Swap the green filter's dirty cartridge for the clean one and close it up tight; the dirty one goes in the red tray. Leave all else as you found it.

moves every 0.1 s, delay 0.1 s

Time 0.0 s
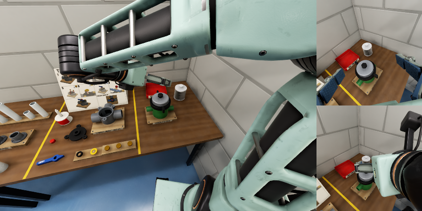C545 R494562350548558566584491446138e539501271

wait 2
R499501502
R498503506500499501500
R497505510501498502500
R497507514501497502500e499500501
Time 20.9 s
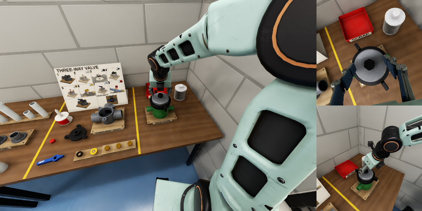C545 R502601377503588546600498496075e535502273

hold
R500500501500500500500
hold
hold
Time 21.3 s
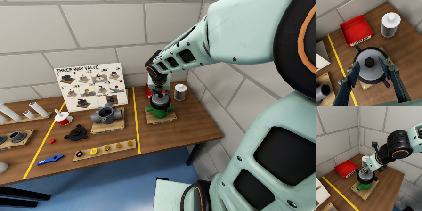C545 R502600375504585553600500492058e534501268

R500505503
R501510505
R501511505
R500510502
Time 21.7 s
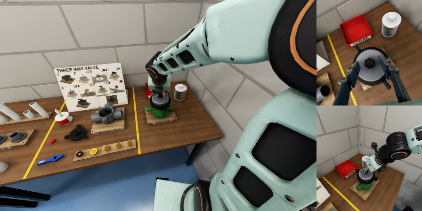C545 R502602376504585553600500492058e534501270

R499506500
hold
hold
R500500500500500500460
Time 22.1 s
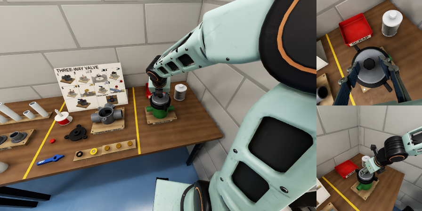C545 R502604377504585553600500492058e534501272

R500500500500500500460
R500500500500500500460
R500500500500500500460
R500500500500500500462
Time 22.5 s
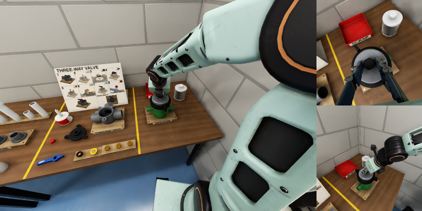C545 R502604377504585553600500492032e534501272

hold
hold
hold
R500494500
R500487500
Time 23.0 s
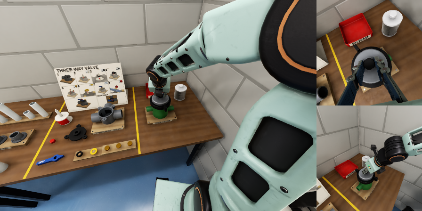C545 R502604377504585553600500492031e534501272

R500480500
R500475500
R501475500
R500479500
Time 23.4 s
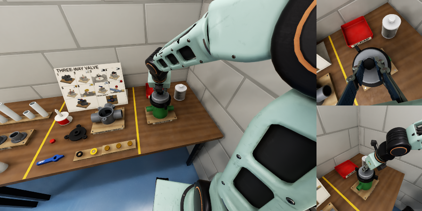C545 R502597377504585552600500492031e534501268

R500488500
R500495501
hold
hold
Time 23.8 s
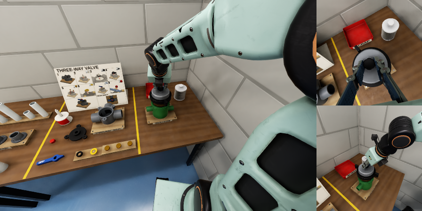C545 R502591377504585553600500492031e534500265

R512499500500502500500
R526499500500504500500
R540499500500506500500
R549499501500508500500
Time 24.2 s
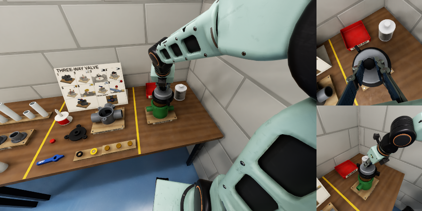C545 R507591377506585552599500489031e534500264

R555501501500509500500
R556503501500509499500
R554509501500509499500
R552516501500509500500
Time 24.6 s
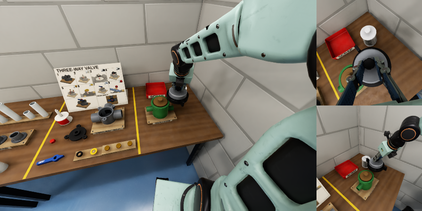C545 R530592378512585551597500477031e535500261

R546528500500508500500
R537538500500508499500
R526547500500509499500
R513550500500509500500
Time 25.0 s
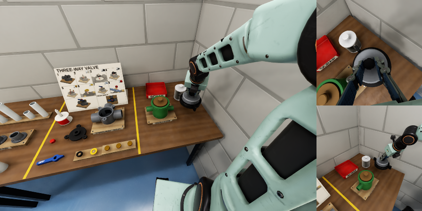C545 R550604378519585549594500465031e539500267

R505550499500508500500
R500546499500507500500
R498536499
R497525499
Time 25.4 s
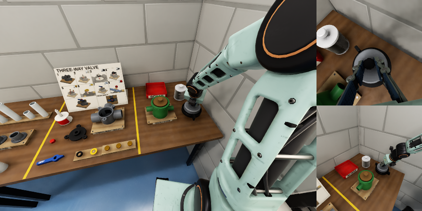C545 R555625378525585547588500453031e540505282

R498520498500501500500
R499516499
R499509500
hold
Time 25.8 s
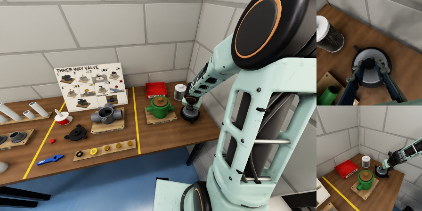C545 R554635378526585546588500452031e538507290

hold
hold
R500500500500499500527
hold
R500500500500500500500
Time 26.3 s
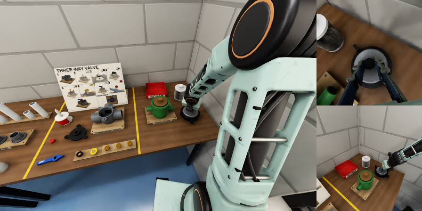C545 R554636378525585547588500452031e538508290

hold
hold
hold
hold
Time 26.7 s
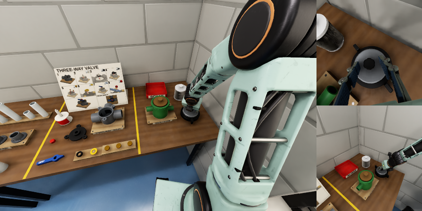C545 R554636378525585547588500452058e538508290

hold
R500490500500498500500
R499477500500497500500
R497464500500495500500
R493457501500493500500
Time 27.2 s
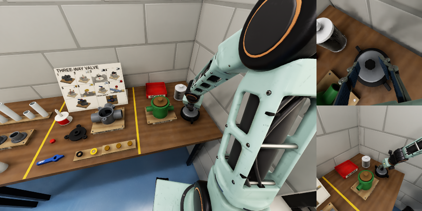C545 R554629378524585547589500455058e539506286

R487453500500492500500
R480455499500492500500
R470460499500492500500
R461469498500491500500
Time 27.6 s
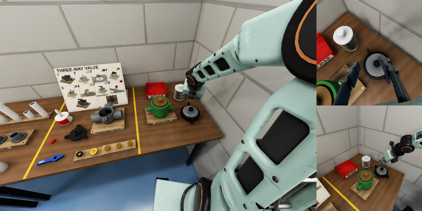C545 R547609378518585550594500466058e540501271

R454481498500491500500
R450491497500492500500
R448498498500492500500
R448500497500492500500
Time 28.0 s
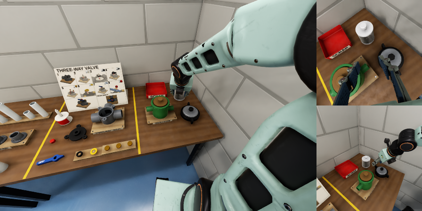C545 R526602376512584552598500478058e536500265

R452502497500492500500
R457502498500493501500
R466504498500495501500
R476506498500496501500
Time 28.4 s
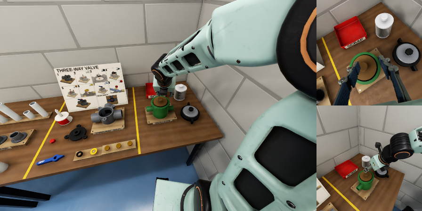C545 R506602375506584553599500489058e534500267

R487504499
hold
hold
hold
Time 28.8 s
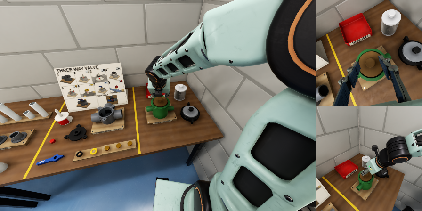C545 R501604375505584553600500491058e534501270

R501509504
R501518508
R501521506
R501516502
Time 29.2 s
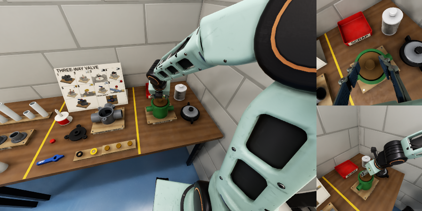C545 R502609377504585553600500491058e534502273

R500509499
hold
hold
R500499500500500500460
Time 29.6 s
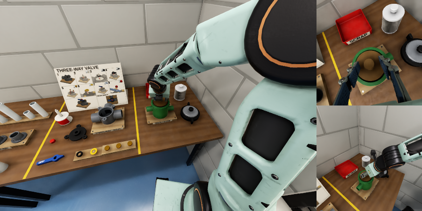C545 R502612377504584553600500491058e534503276

R500500500500500500460
R500500500500500500460
R500500500500500500460
R500500500500500500468
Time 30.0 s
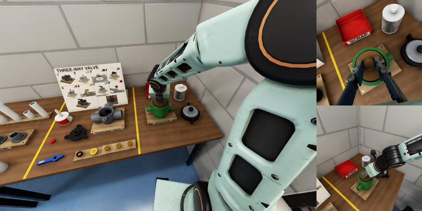C545 R502612377504585553600500491031e534502276

hold
hold
hold
R500493501
R500484501
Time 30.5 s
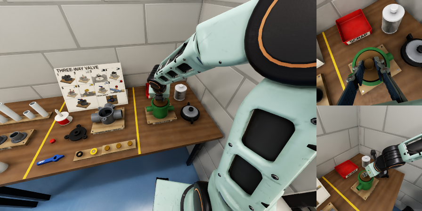C545 R502612377504585553600500491031e534502276

R500473500
R500465499
R501458500
R500456501
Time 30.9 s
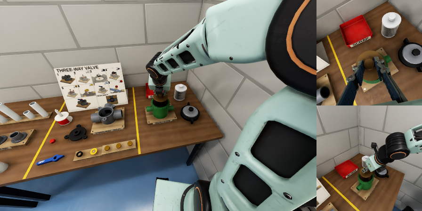C545 R502599377504585553600501491031e534501270

R500463501
R500473500
R500485500
hold
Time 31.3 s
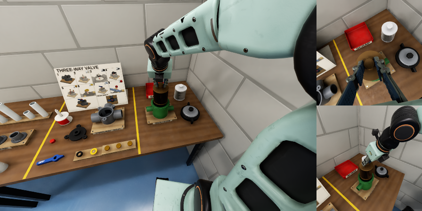C545 R502585377504585553600501491031e533500263

hold
hold
R498499511
R496498524
R494499537
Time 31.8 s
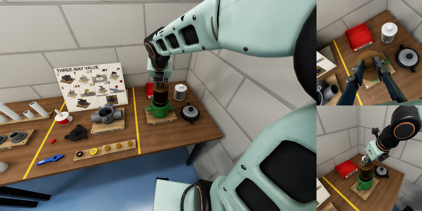C545 R502584379504584553600500491031e533500265

R493499546
R492499551501501500500
R491499552
R491499553
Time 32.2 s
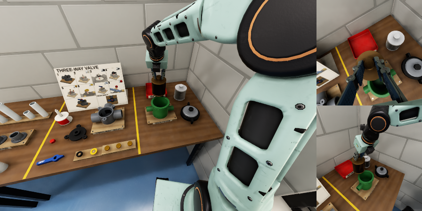C545 R499584397505585552600500491031e535505285

R491500553501500500500
R491501554
R491503553502501500500
R492512549
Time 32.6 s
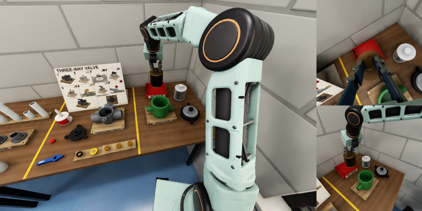C545 R495584421506586551599500490031e532518307

R492523543
R495533532
R497537520
R498532510
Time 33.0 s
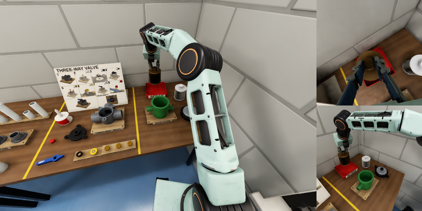C545 R492594439506585552599500489031e526535323

R499524504501501500500
R500512500
hold
hold
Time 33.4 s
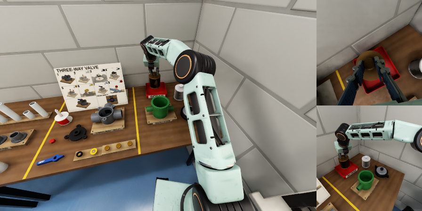C545 R491605442507584553599500488031e525538326

hold
R500510500
R500520499
R500526499
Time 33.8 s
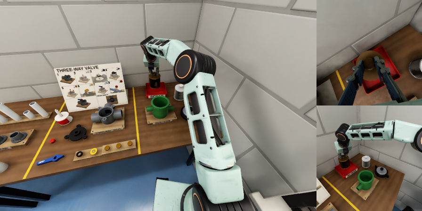C545 R491606442507584553599500488031e525539326

R500525500
R500522500
R500517499499500500527
R500507499
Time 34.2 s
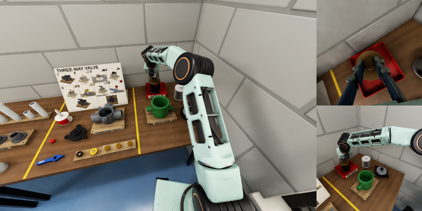C545 R491618442507584553599500488031e525541327

hold
hold
hold
hold
